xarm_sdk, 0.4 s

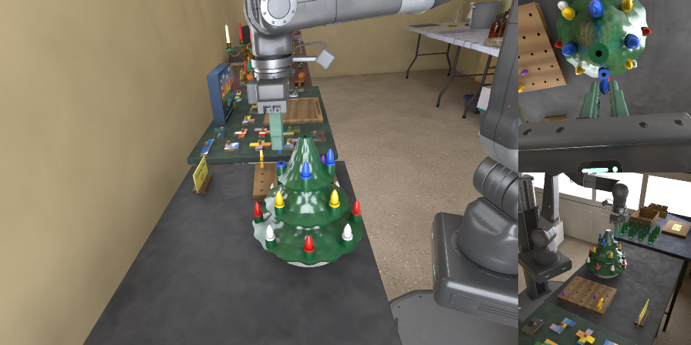R 500 181 250, 0 0 -100, -30 96 0, 13. Base. Camera 300 649 478, 40 -77 -50, -90 -42 -9
arm.set_servo_cartesian([500.4, 181.2, 250.1, -179.9, 0.0, -162.8])
arm.set_gripper_position(98)
base.move(0.0, 0.0, 0.0)

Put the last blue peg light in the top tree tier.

arm.set_servo_cartesian([500.0, 181.0, 243.0, -179.9, 0.0, -162.8])
arm.set_gripper_position(0)
base.move(0.0, -0.1, 0.0)
